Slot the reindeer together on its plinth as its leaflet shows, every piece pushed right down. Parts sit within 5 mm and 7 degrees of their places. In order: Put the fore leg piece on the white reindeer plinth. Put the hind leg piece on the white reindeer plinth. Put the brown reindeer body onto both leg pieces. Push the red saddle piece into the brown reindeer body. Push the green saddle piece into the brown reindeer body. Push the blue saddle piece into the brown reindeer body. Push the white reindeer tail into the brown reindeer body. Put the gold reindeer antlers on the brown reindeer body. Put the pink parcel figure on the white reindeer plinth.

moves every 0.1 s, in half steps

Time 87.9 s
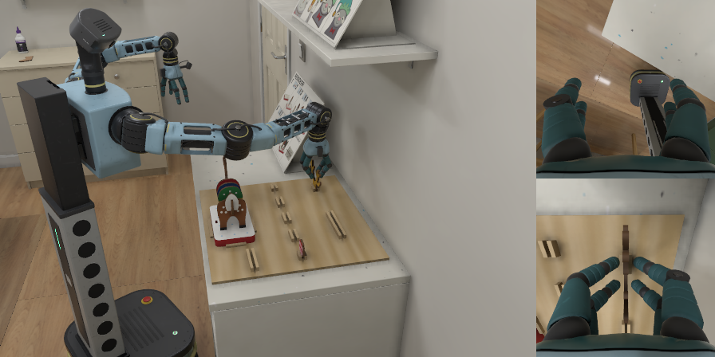C528 R534705639498600510598500518016t519486631i519517631m481515631r481485631e470651592 L400668745500600500562500421112t519566631i519434631m481434631r481566631e324625744

R498544498t500505500i500496500m500495500r500505500
Rt500505500i500496500m500495500r500505500
Rt500505500i500496500m500495500r500505500
R497500496t500505500i500496500m500495500r500505500
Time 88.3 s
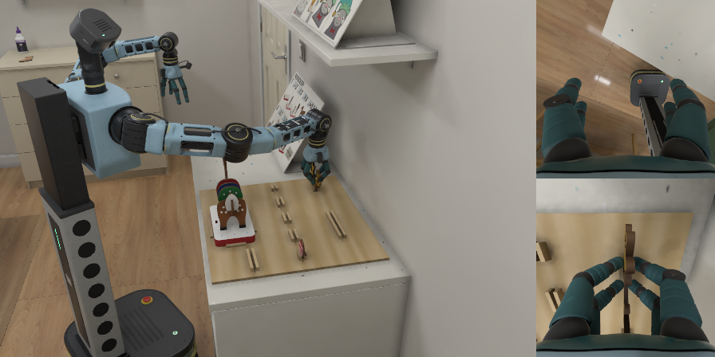C528 R534709639498599510598500518005t519491631i519513631m481510631r481490631e469653593 L400668745500600500562500421112t519566631i519434631m481434631r481566631e324625744

Rt500505500i500496500m500499500r500503500
Rt500500499i500496501r500499500
Rt500506497i500493497m500490496r500508496
R498496498t500515492i500479489m500475487r500523488
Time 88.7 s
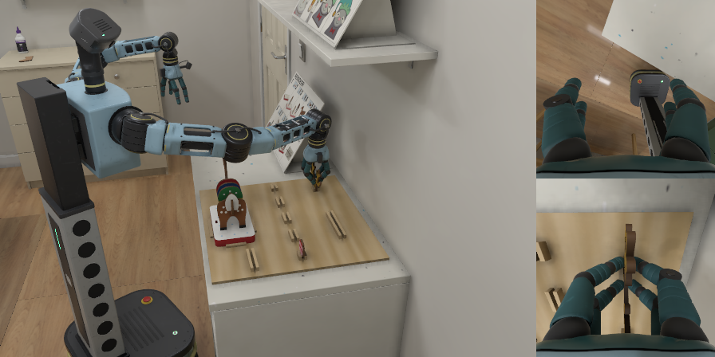C528 R534709639498599510598500518002t519493631i519511631m481509631r481491631e469653593 L400668745500600500562500421112t519566631i519434631m481434631r481566631e324625744

R496470499t500524486i500468478m500465476r500534477
R493442497500498500500t500525484i500466476m500464473r500536474e504472491
R473420487500482500500
R448418473500460500500
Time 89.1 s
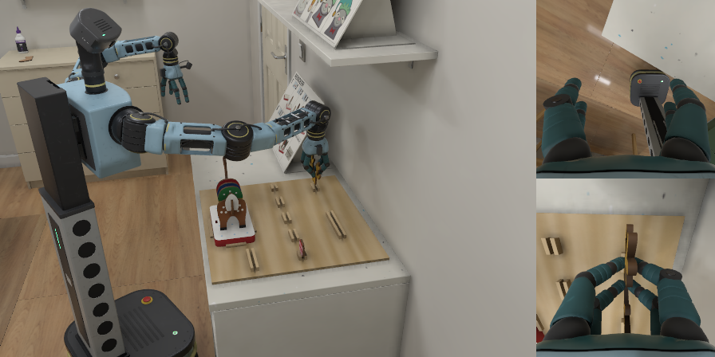C528 R532700638498600510597499523000t519494630i519510630m481508631r481493631e470650590 L400668745500600500562500421112t519566631i519434631m481434631r481566631e324625744

R418442454500432500500t500523486
R396474442498412502500
R380498435498398502500
R373508432499392504500
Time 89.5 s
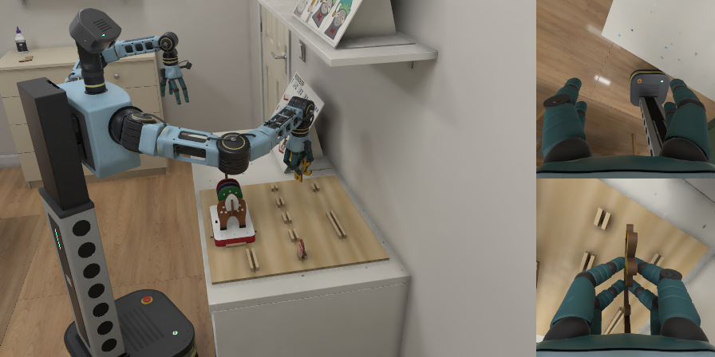C528 R515695629495600507575499566000t519494630i519510630m481508631r481493631e469651570 L400668745500600500562500421112t519566631i519434631m481434631r481566631e324625744

R371510432499390504500
R371510432499390504500
R373510432499392504500
R376510436499396504500
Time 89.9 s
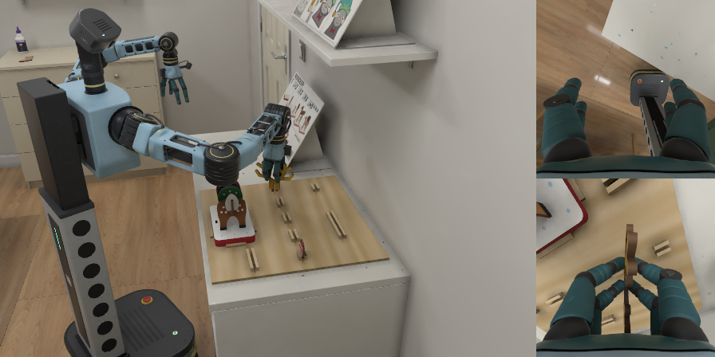C528 R495697618492600502522499597000t519494630i519510630m481508631r481493631e462650552 L400668745500600500562500421112t519566631i519434631m481434631r481566631e324625744

R394510445499410504500
R417508457499428504500
R448504473499456504500
hold
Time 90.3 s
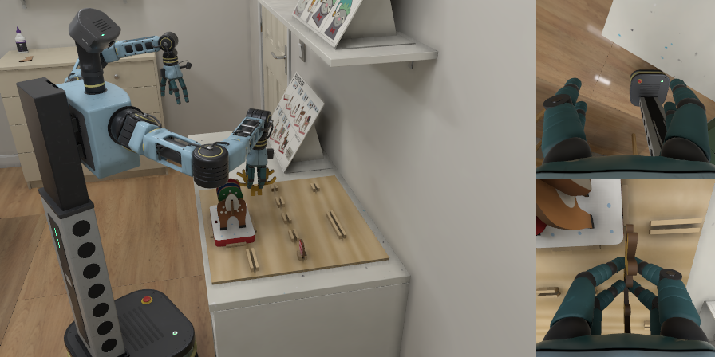C528 R482698611491600499484500599000t519494630i519510630m481508631r481493631e457646542 L400668745500600500562500421112t519566631i519434631m481434631r481566631e324625744

R489500496498492502500
hold
hold
hold
R498496498 L498496498
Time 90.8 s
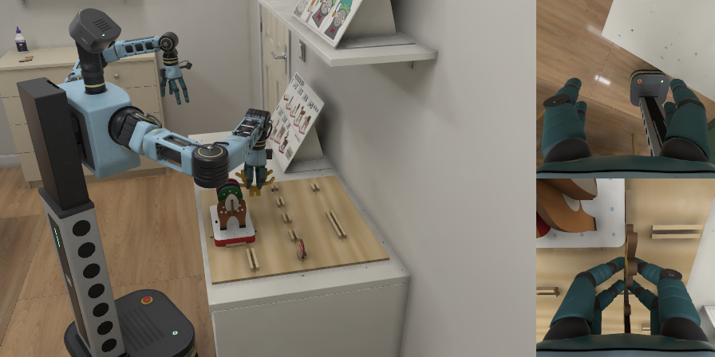C528 R481698611490600498482501598000t519494630i519510630m481508631r481493631e456646542 L400668745500600500562500421112t519566631i519434631m481434631r481566631e324625744

R500488498i500466475e500486500 L498490498e502490500
R500478498e500474500 L498478498e502478500
R500464498e500460502 L498464498e502464500
R498452498e500454502 L498452498e502454500
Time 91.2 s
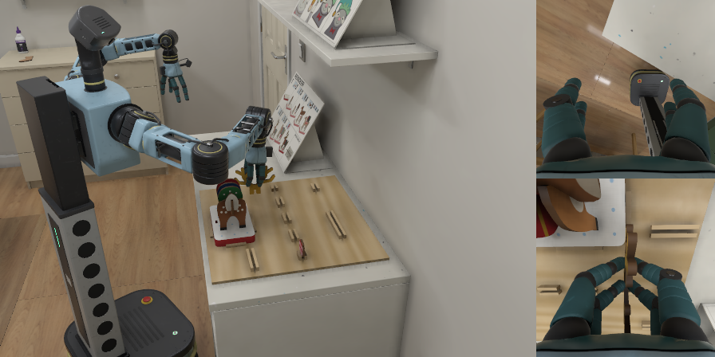C528 R481695611490600498482500598000t519494630i519510630m481508631r481493631e456643542 L400665745500600500562500421112t519566631i519434631m481434631r481566631e324622744

R498440498e502448502 L498440498e504448499
R498438500e502450502 L498438500e504448499
R498444500e502454502 L498444500e504452499
R498452500e502458502 L498452500e502456502
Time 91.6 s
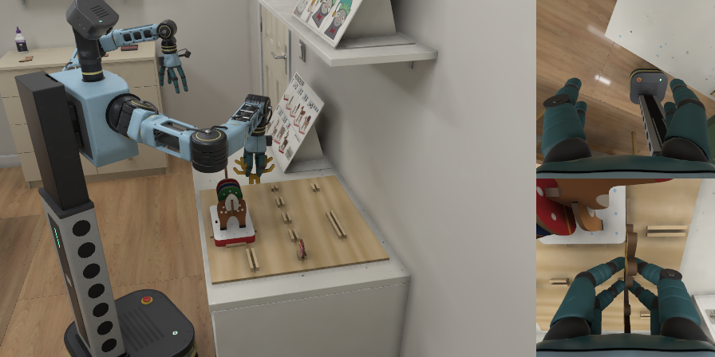C528 R481686611490600498482501598000t519494630i519510630m481508631r481493631e456634542 L400655745500600500562500421112t519566631i519434631m481434631r481566631e324614744

R498452500e500454502 L498452498e502452502
R498444500e500448502 L498446498e502446502
R498442498e500442502 L498442498e502442500
R498444498e500444502 L496444499e502444500
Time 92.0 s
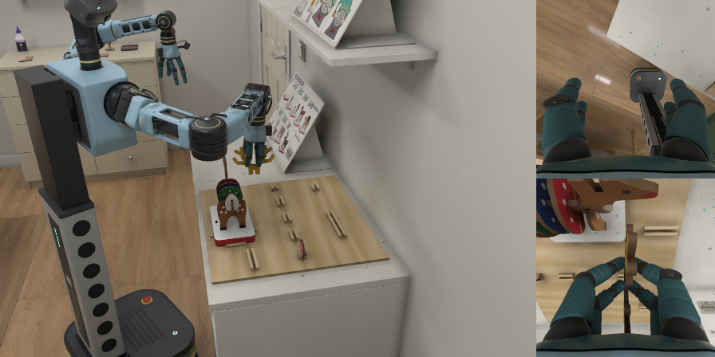C528 R481677611490600498482501598000t519494630i519510630m481508631r481493631e457626542 L400646745500600500562500421112t519566631i519434631m481434631r481566631e324605744

R498444498e500446502 L498446498e502446500
R498444500e500448502 L498446500e502446500
R498446500e500448502 L498446500e502446500
R498446500t499522487e500448502 L498446500e502446500
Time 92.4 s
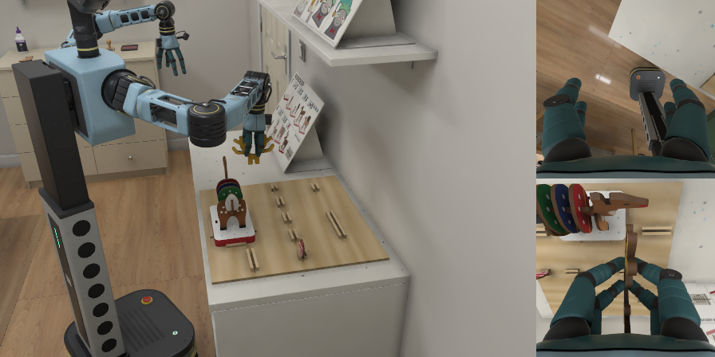C528 R481668611490600498482500598000t519494630i519510630m481508631r481493631e457617542 L400637745500600500562500421112t519566631i519434631m481434631r481566631e324596744

R498446498e500448502 L498446498e502446500
R498446498e500448502 L498446498e502448500
R498448498e500450502 L498448498e502448500
R498448498e500450502 L498448498e502450500
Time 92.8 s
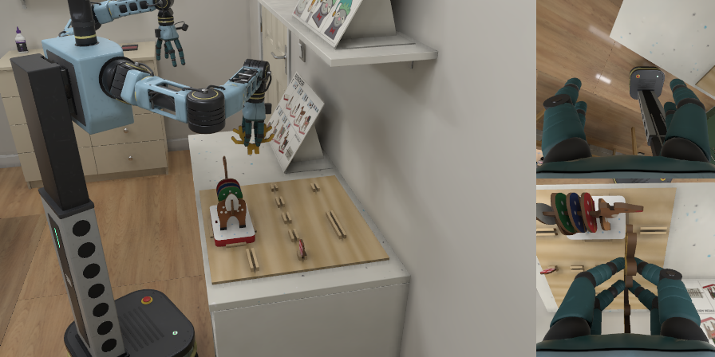C528 R481659611490600498482501598000t518494630i519510630m481508631r481493631e456608542 L400628745500600500562500421112t519566631i519434631m481434631r481566631e324587744

R498450498e500452502 L498452498e502450500
R498452498e500454502 L498452498e502452500
R498452500e500456502 L498452498e502452500
R498454500e500454502 L496454499e502454502
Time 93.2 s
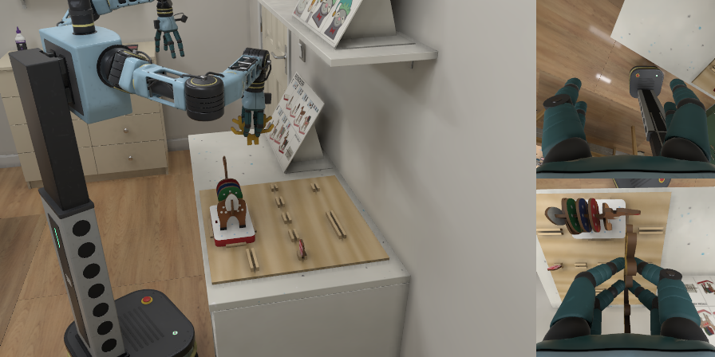C528 R481651611490600498482501598000t518494630i519510630m481508631r481493631e456600542 L400620745500600500562500421112t519566631i519434631m481434631r481566631e324579744

R498460500e500452502 L496460499e500454502
R498472498e500464502 L496474501e502466502
L498486500
hold
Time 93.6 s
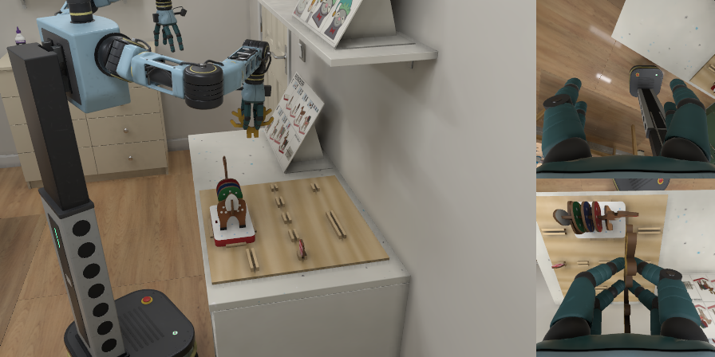C528 R481646611490600498482500598000t518494630i519510630m481508631r481493631e456593542 L399616745500600500562500421112t519566631i519434631m481434631r481566631e324573744

hold
hold
hold
Rt500522487i500466474
R496498499
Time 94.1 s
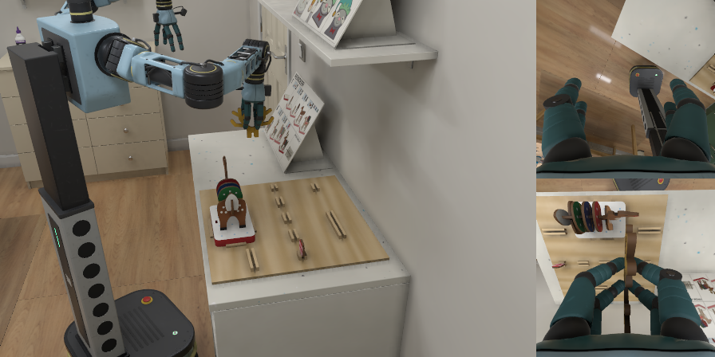C528 R481646611490600498482501598000t518494630i519509630m481508631r481493631e456593542 L400615745500600500562500421112t519566631i519434631m481434631r481566631e324573744

R478504492
R454512482
R419524468
R390532455502500500500
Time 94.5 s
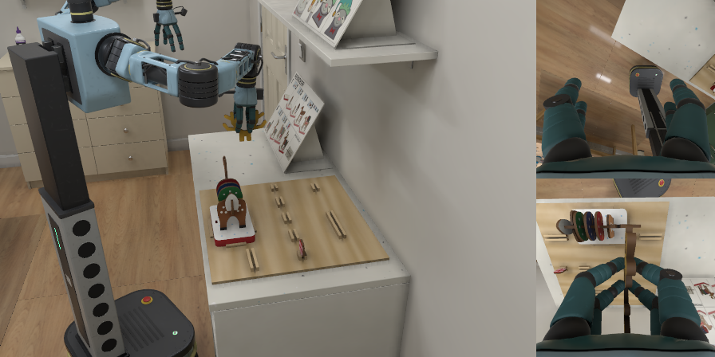C528 R474649608491600498482501598000t518494630i519509630m481508631r481493631e454591538 L400615745500600500562500421112t519566631i519434631m481434631r481566631e324573744

R390542455502500502500
R410550464
R443542480
R472526491 L500500500
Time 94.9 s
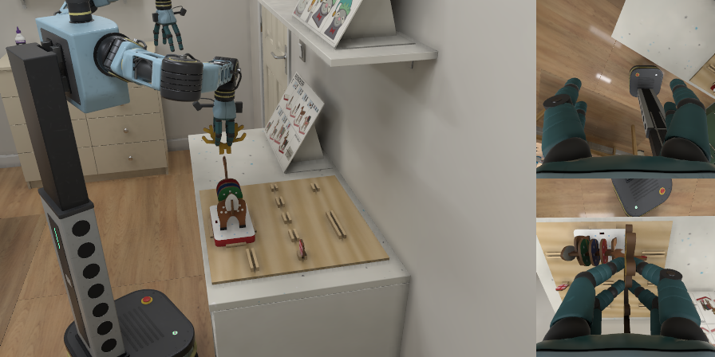C528 R460656603491600499482500598000t518494630i519509630m481508631r481493631e446586531 L399615745500600500562500421112t519566631i519434631m481434631r481566631e324573744

hold
hold
hold
R498498498
